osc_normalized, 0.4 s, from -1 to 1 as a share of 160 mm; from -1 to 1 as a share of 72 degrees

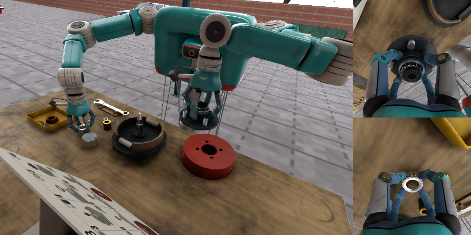R 482 -305 30, -1 0 -100, -97 23 1, 38, tips 0 -25 123, 26 0 123, 0 27 123, -26 0 123. L 428 156 238, -1 0 -100, -10 -99 0, 52, tips 0 32 123, 34 0 123, 0 -33 123, -32 0 123. Base. Camera 872 271 488, -78 -33 -53, -44 89 9

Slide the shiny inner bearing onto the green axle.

[-0.041, 0.191, 0.470, 0.000, 0.000, 0.000, 0.62, 0.000, 0.000, 0.000, 0.002, 0.000, 0.006, 0.000, 0.000, 0.000, 0.000, 0.000, 0.000, 0.000, 0.000, 0.000, 0.000, 0.000, 0.000, 0.42, 0.000, 0.000, 0.000, 0.000, 0.000, 0.000, 0.000, 0.000, -0.006, 0.000, 0.000, 0.000, 0.000, 0.000, 0.000]
